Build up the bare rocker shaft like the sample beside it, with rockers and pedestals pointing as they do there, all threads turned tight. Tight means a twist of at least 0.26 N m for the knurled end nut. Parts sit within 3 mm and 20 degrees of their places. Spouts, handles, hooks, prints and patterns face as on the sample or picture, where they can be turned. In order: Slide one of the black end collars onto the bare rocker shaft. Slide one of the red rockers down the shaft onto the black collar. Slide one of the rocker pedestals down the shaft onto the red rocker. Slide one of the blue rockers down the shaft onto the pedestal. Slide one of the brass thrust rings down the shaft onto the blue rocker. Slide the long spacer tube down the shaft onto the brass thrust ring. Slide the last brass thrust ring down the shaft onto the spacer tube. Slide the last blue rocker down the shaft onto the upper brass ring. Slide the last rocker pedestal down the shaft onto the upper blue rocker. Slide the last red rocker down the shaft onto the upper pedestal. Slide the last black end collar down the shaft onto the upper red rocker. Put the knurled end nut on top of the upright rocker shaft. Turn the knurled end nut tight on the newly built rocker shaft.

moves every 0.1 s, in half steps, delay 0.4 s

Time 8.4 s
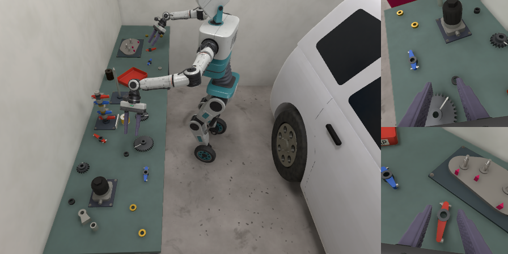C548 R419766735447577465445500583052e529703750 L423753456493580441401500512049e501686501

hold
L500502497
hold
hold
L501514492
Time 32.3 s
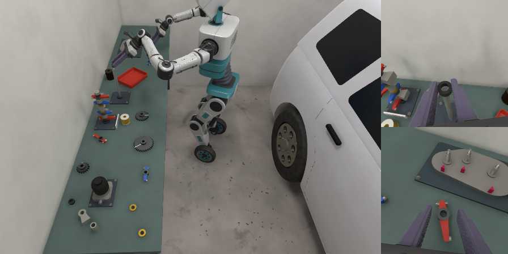C548 R420767735438577483474500597052e534698754 L383714571425561476470500595028e470688522

L500510500
hold
hold
hold
hold
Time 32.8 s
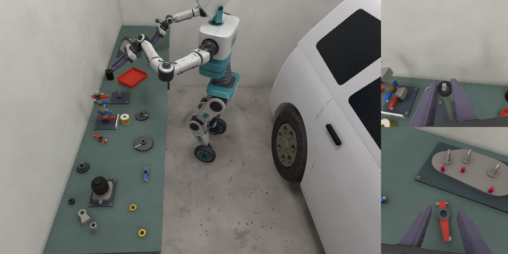C548 R420768735438577483474500597052e534698754 L382721570425561476470500595028e471690522

L500532500
L500568500
L500592500e503518497
L500598500
L500598500
R499504498 L500600500
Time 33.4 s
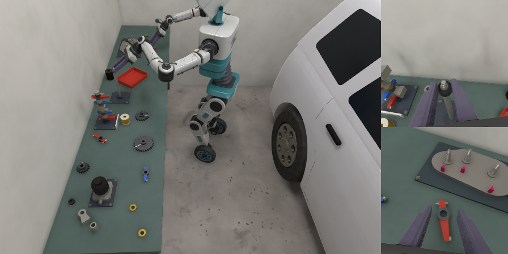C548 R420767735438577483474500597052e534698754 L382728570425561476470500595028e471692521

R493520498 L500602500
R486538496 L500600500
R482544495 L500590500
R483542496 L500576500e493520514
R487530498 L500548500
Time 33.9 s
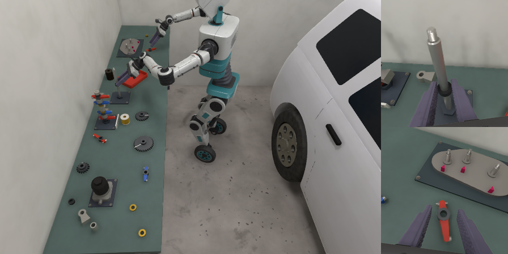C548 R419769735438577483474500597052e534699754 L382756570424561476470500595028e471700523

R493520498 L500522500
L500506500
hold
hold
R501500502500500500460 L500498500500500500516
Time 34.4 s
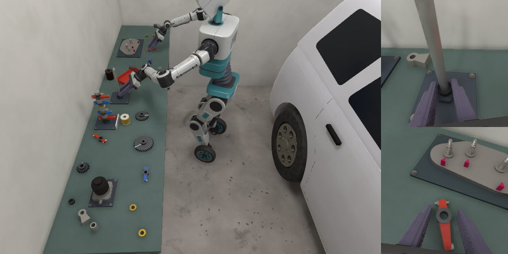C548 R415779734438577483474500596052e529704750 L382773570425561476470500595028e470705526

R500500500500500500460
R500500500500500500460
R500500500500500500460 L500500500
R500500500500500500490
R500500500500500500490
R500500500500500500490
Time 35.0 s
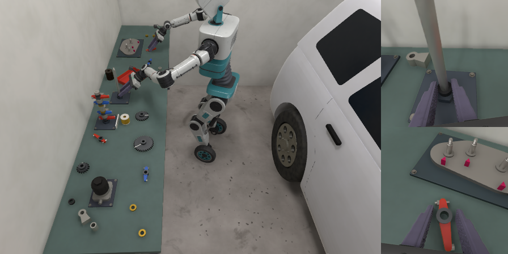C548 R415779734438577483474500597030e529704750 L382773570425561476470500595028e470705526

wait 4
R504472502500502500500 L515482505
R511446501500504500500 L536464511
R535430504500516500500 L558454518
R561434505500528500500 L569454527502500496500
R573440505498534501500 L563456541505498485500
R578450504497534500500 L549458550507498475500
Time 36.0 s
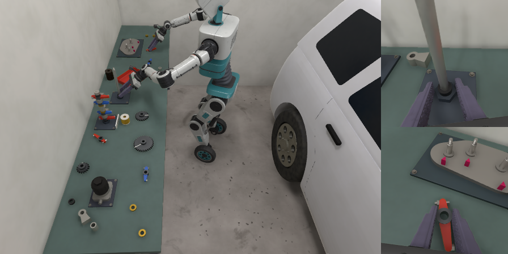C548 R416775734438576484475500597030e531701752 L385771571425561477470500595044e471704524

R568460504499530498500 L535466546506500473500
R551468503499524498500 L525474537506500479500
R527482500 L513488521505500488500
R508494501500504500500 L502496506502500496500
hold
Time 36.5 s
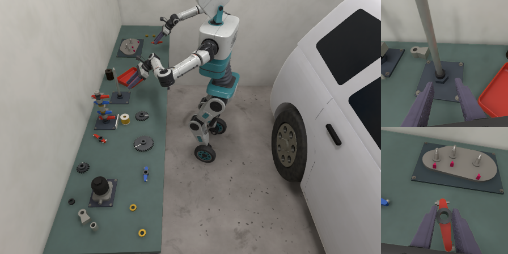C548 R434759735435576501502500600030e547691760 L400758581433571479470500595044e469700525

L500500500
hold
B500500504
B500500512
B500500521
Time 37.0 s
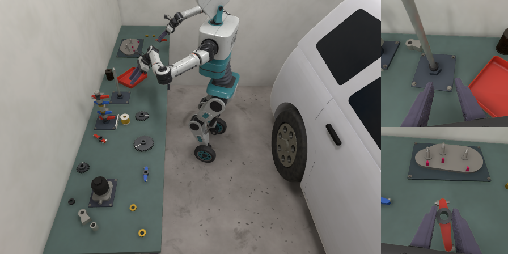C548 R439756735436576507510500599030e549690761 L403756584439577481470500595044e468699526

R499498498 B500500529
L500500497 B500500536
R499498498 B500500543
B500500550
B500500557
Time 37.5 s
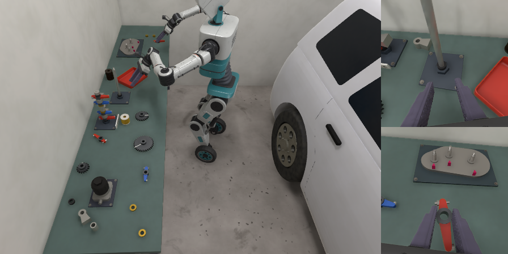C548 R432756728436576503504500600030e541690760 L406756575440576477464500593044e474699521

R500500497 L500500497 B500500563
B500500567
B500500571
R500498500 B500500575
B500500578
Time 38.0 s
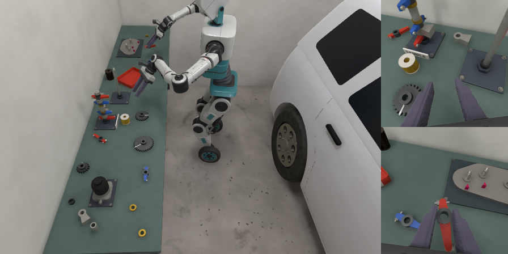C548 R414756699436576490484500599030e514690753 L419756544446576465446500584044e497699505

B500500580
B500500580
B500500580
R500498500500498500500 B500500580
B500500578
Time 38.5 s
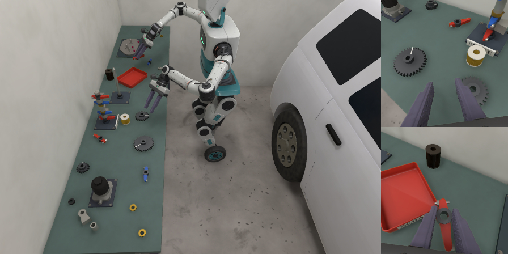C548 R399756653442577472456500590030e479690734 L449756506458576451424500565044e535699491

B500500576
B500500572
B500500568
R501500502 B500500563
B500500557
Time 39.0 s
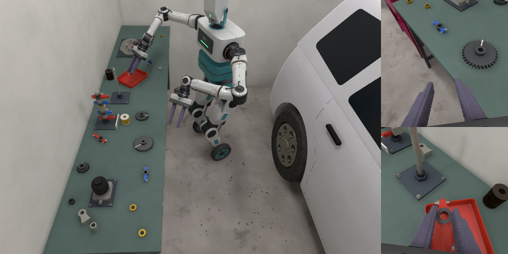C548 R398756603454577455430500572030e450690704 L490756478475576441408500539044e577699490

B500500551
R500498503 L498500501 B500500545
B500500537
B500500529
B500500521
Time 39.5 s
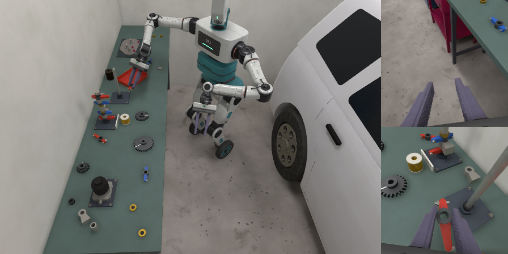C548 R408756565466577446416500554030e435690676 L527756465489576436401500517044e608699497

B500500513
R498498504 L497500500 B500500505
hold
hold
R502500499500502500500
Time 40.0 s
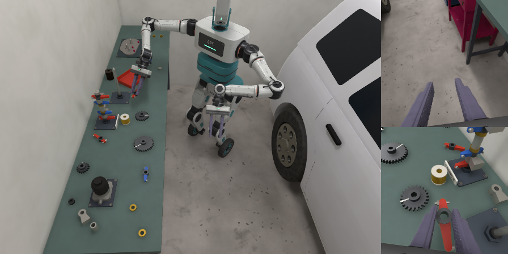C548 R415756550471577442411500545030e431690663 L543756463496576436400500506044e621699503

hold
hold
hold
R489478502500510500500
R474454504500520500500
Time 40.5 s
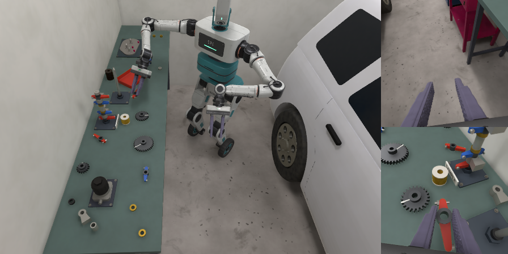C548 R415756550471577443411500545030e431690663 L543756463496576436400500506044e621699503

R466432503500528500500
R458422507500534500500
R455420510500536500500
R455422513501536502500e502466475
R461424516501536502500e503464473
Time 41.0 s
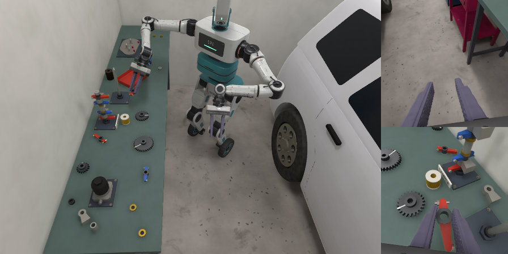C548 R410747551464577447418501557030e431687661 L543756463496576436400500506044e621699503

R462428520498536501500e504466478
R461434526498536501500e505468482
R465438530500536500500
R469448535500536500500
R471454534501536502500
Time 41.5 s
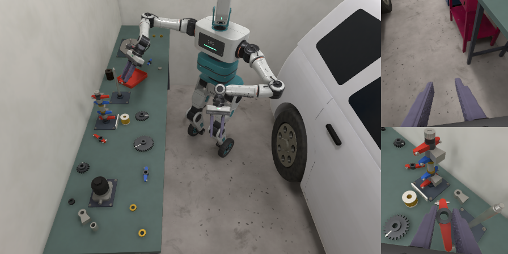C548 R399726555448577463442500582030e431679655 L543756463496576436400500506044e621699503

R472462532501538502500
R476468527500538500500
R477478523500536500500
R478484517500536500500
R478492514500536503500
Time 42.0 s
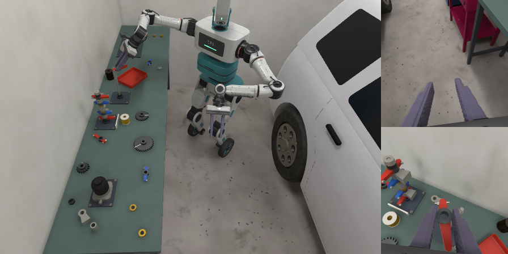C548 R390712564438577483474500597030e433672650 L543756463496576436400500506044e621699503

R481502514500534503500
R485520510500526500500
R490530506500518500500
R495522504
R500506500500502500500
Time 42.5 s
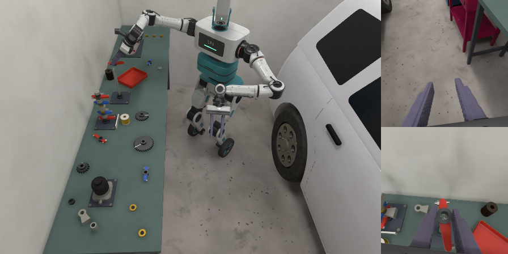C548 R384709569436577505509500600030e435670639 L543756463496576436400500506044e621699503

hold
R500498500500500500500
R500500500
R497510503
R493522504
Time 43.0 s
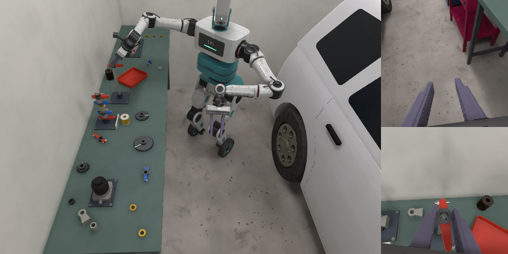C548 R382714570437577511517500599030e435671636 L543756463496576436400500506044e621699503

R494530502
R499534498
R502548499
R500568500
R497584500
R500590500e496532501
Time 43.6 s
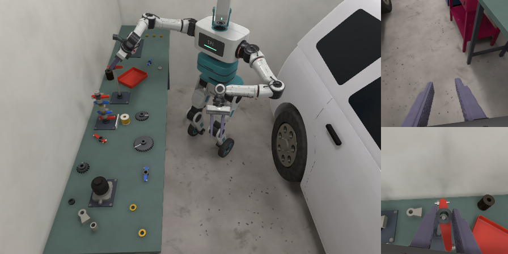C548 R381719570437577511517500599030e435674637 L543756463496576436400500506044e621699503

R500594500
R500596500
R500596500
R500592500
R500584500
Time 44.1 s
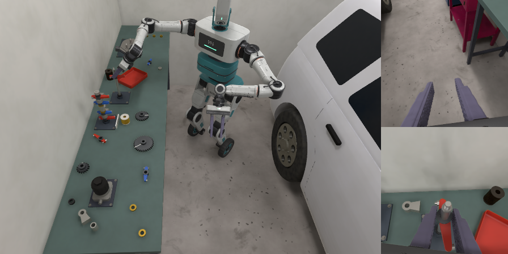C548 R381740570436576511517500599030e433683637 L543756463496576436400500506044e621699503

R500572500
R500546500
R500520500500498500515
R500504500
hold
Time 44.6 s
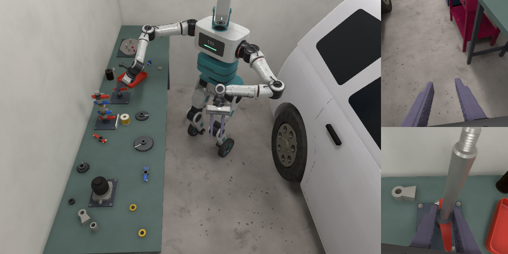C548 R381766570437577511517500598030e434695635 L543756463496576436400500506044e621699503

hold
hold
hold
hold
hold
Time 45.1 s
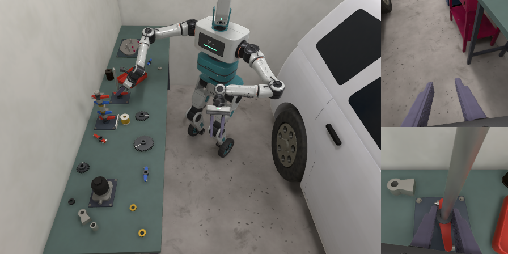C548 R381770570436576511516500599039e434696634 L543756463496576436400500506044e621699503

R519482497
R540464494
R563456493e499472498
R582462500
R585476524
R576494553
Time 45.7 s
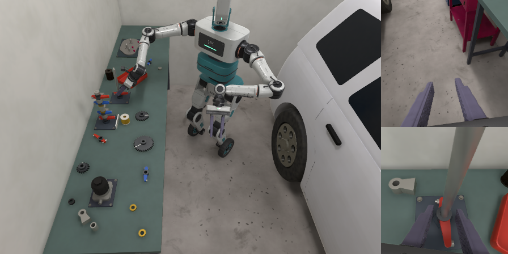C548 R386766570436577510516500599045e434694635 L543756463496576436400500506044e621699503

R547494578500498497500
R517488589502496499500
R487480573502496499500
R471478546502496499500
R477486523
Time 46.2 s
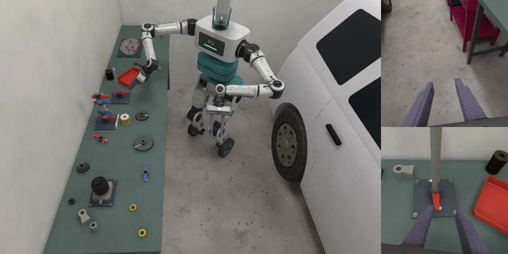C548 R405760579436577509515501599045e432690644 L543756463496576436400500506044e621699503

R492496507500498500500
hold
hold
hold
B506500506
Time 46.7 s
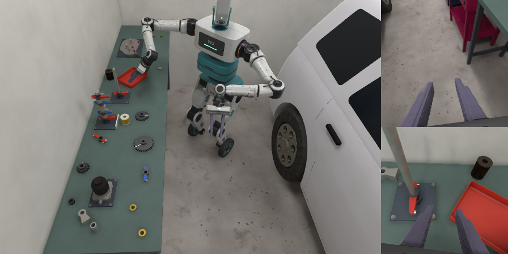C548 R402756591436577507511500599045e431688658 L543756463496576436400500506044e621699503

B515500517
B526501530
R499502496 L500504497 B537501541
L503502497 B546502551
B552503560
R500500497 L502502499 B558504566
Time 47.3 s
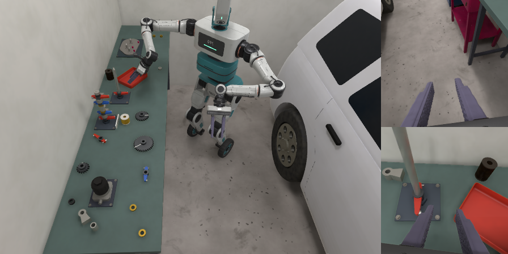C548 R400756582436577505508501600045e425688647 L546756459498576435400500503044e623699501

B562504571
R500500497 B564504573
B565504574
B564505572
B560504569
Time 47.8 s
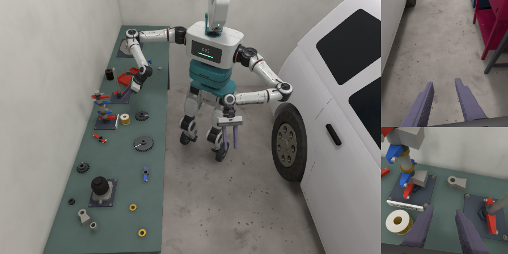C548 R398756525437577491486500599045e407688590 L567756437512576437402500481044e634699495

B555503563
B548503555
B540502546
R500500503 B531501536
L498498501 B521501525
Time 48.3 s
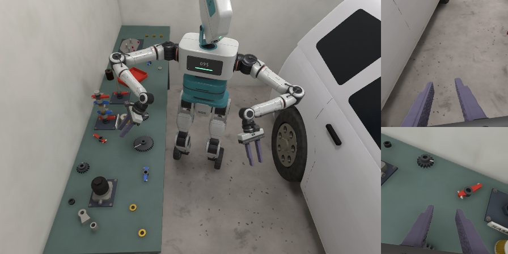C548 R412756454442577474459500591045e403688521 L599756416529577443411500454044e647699491

B510500512
R498498504 L498498501 B506500503
B512500501
B524500504
L500504494 B537500506
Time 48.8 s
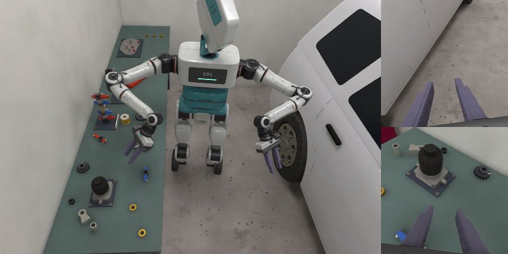C548 R427756420446577466447500585045e408688490 L618756410537577448418500442044e653699490

B547500507
B554500509
B560501510
B563501510
B563501510
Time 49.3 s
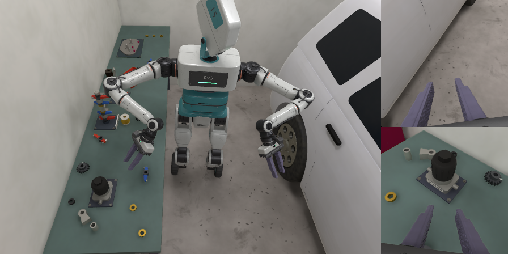C548 R428756407447577465445501584045e408688474 L619756399538576448419500441044e653699476

B561500510
B557500509
B550500508
B541501507
B530501505
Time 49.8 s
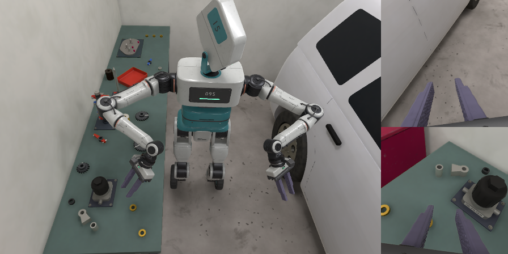C548 R433756369448577463442500582045e410688435 L624756368540576450422500438044e655699447

B519500503
hold
hold
hold
hold
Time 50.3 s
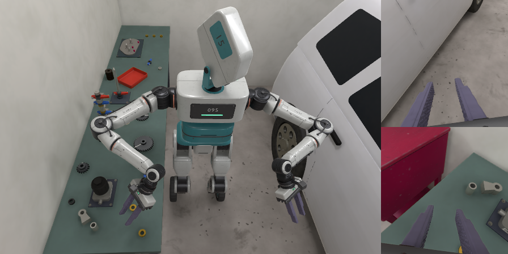C548 R437756343449577462440500580045e412688411 L628756347541577451423500436044e657699429

hold
hold
hold
R487500503500510500510
R473502505500520500500
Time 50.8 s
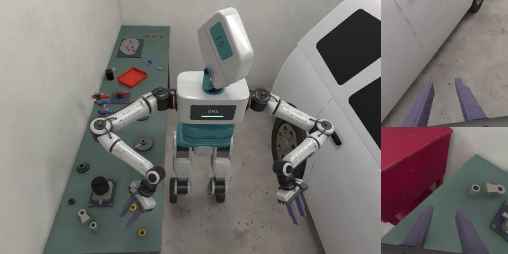C548 R437756343449577461440500580045e411688411 L628756347541576451423500436044e657699429

R463504509500526500500
R455504513501532502500
R451504514501534502500
R452506513500536500500
R452504513500536500500
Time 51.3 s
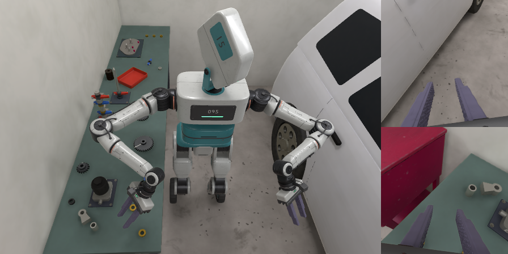C548 R433756343445577467448500586055e412689411 L628756347541576451423500436044e657699429

R452504513500536500500
R452504513500536500500
R452504513500534500500
R452504513498534501500
R454504514498536501500
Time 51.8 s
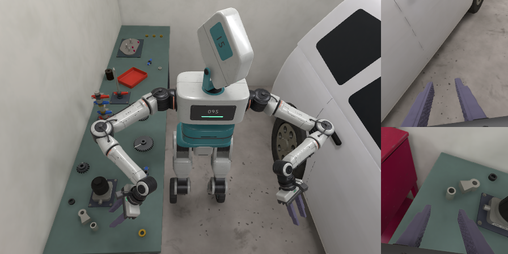C548 R419758347437577487480500598055e412691410 L628756347541576451423500436044e657699429

R455504513500536500500
R455504513500534500500
R455504513500534500500
R455504513500534500500
R457506511501534502500
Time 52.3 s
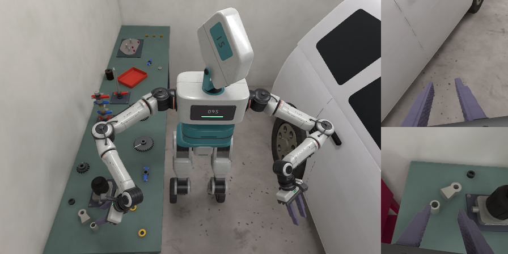C548 R406759351437577509514500599055e414692409 L628756347541576451423500436044e657699429

R457506511500536503500
R455508513498534501500
R457514514500532500500
R462524515500526500500
R471530512498518501500
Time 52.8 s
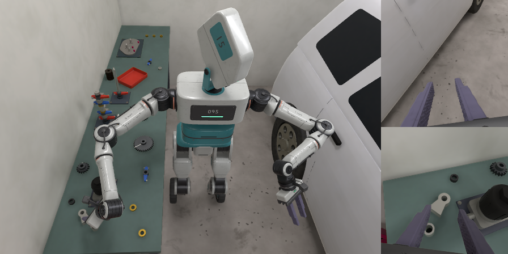C548 R394760354443577530546499589055e418694405 L628756347541576451423500436044e657699429

R481522509
hold
hold
R500498500500500500500
hold
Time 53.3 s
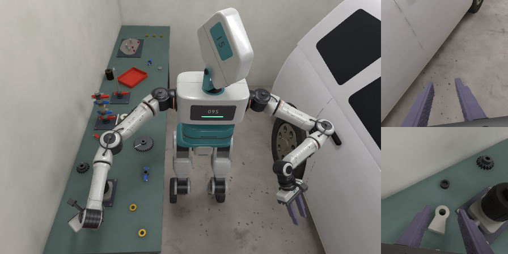C548 R384766358452577543567500574055e422698402 L628756347541576451423500436044e657699429

hold
R495522504
R488542508
R487548509
R488542511
